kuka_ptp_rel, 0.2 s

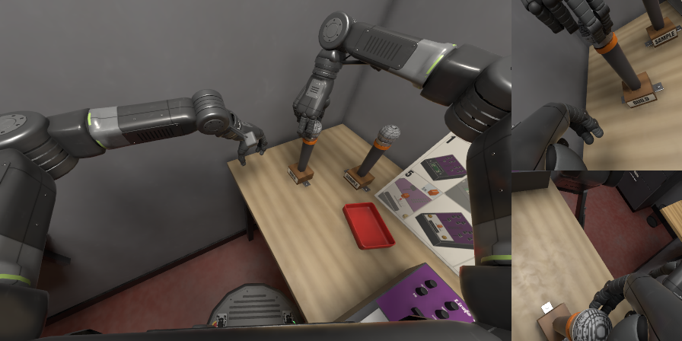R joints 106 28 -100 64 122 -97 -101, 521 -188 232, 21 -20 -96, -71 64 -29, 45, tips 15 17 124, 24 76 125, 6 77 125, -10 40 62, -21 40 56. L joints 91 29 -92 102 70 -56 33, 485 -4 154, 0 0 -100, -70 72 0, 57, tips 15 -11 125, 24 -82 126, 6 -83 126, -10 -40 66, -22 -39 59. Torso joints 338. Base. Head -2 49. Camera 78 -3 565, 64 -2 -76, -3 -100 0

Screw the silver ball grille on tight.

R: PTP_REL {A1 1.38, A2 3.40, A3 -1.75, A4 4.41, A5 -0.13, A6 9.02, A7 22.67}
R: GRIP(29.9)
R: SET_middle({middle_x -0.3, middle_y -0.1, middle_z -0.9})
R: SET_ring({ring_x 0.0, ring_y 0.0, ring_z -1.6})
R: SET_little({little_x -0.5, little_y -1.0, little_z -0.5})
L: PTP_REL {A1 -0.10, A2 -0.02, A3 -0.05, A4 -0.04, A5 -0.09, A6 0.07, A7 0.00}
L: GRIP(56.8)
SET_torso({t1 0.8})
